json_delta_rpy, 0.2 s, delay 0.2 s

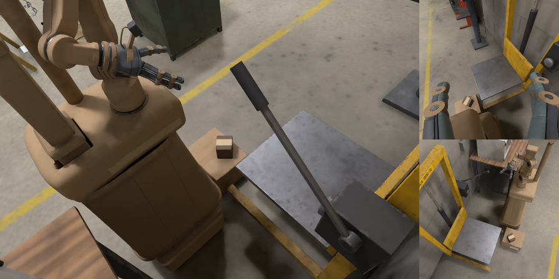R 141 -174 1194, 81 -27 -53, -35 -94 -6, 106, tips 0 -64 122, 10 62 123, -10 62 123. Camera -92 -675 1619, 30 51 -80, 76 -64 -12

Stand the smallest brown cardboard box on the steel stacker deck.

{"arm": {"position": {"x": 36.2, "y": 11.5, "z": -44.5}, "rotation": {"roll": 1.9, "pitch": 1.4, "yaw": 10.7}}}
